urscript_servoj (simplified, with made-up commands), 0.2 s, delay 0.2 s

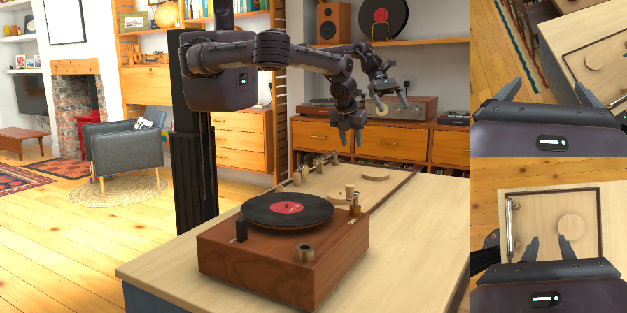R joints 94 20 -102 93 -55 6 -97, 491 64 889, 6 40 -92, 99 -14 0, 40. L joints 76 78 -72 92 -57 14 -113, 582 371 970, 49 -42 -76, -65 -76 0, 110. Torso joints 686. Base. Camera 793 -1329 1202, -46 85 -24, 88 46 -5
right: servoj([1.6450, 0.3510, -1.7846, 1.6259, -0.9635, 0.1132, -1.6881])
right: rq_move(161)
left: servoj([1.3211, 1.3622, -1.2567, 1.6045, -1.0000, 0.2511, -1.9708])
left: rq_move(0)
set_torso([0.686])
set_base([0.000, 0.000, 0.0000])

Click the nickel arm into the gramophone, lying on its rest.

right: servoj([1.5494, 0.2369, -1.7674, 1.7031, -0.8867, -0.0752, -1.5403])
set_base([0.000, 0.000, 0.0004])
